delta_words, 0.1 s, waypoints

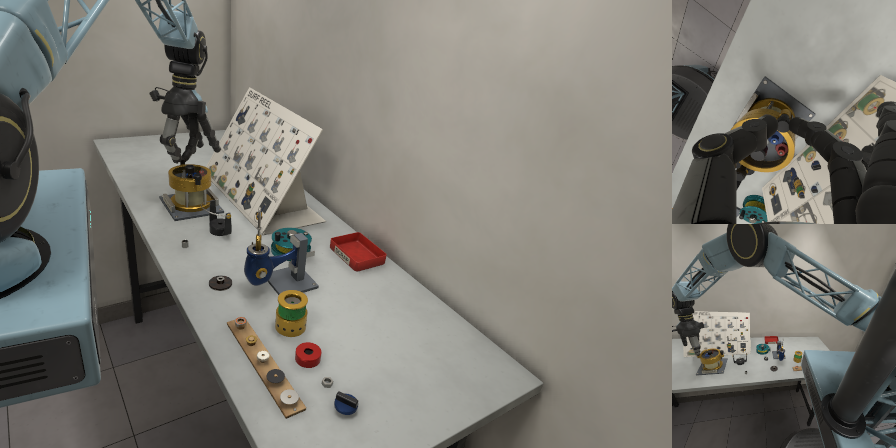R -366 477 1216, -5 99 -9, 41 10 91, 12, tips 0 -20 175, 30 113 166, 0 16 178, -30 114 166. Camera 603, 5 47 88, 99 -11 0

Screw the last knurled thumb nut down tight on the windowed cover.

R right 1 down 3 near 1 cw 10 close 12t500509497i500498501m500484493r500503498
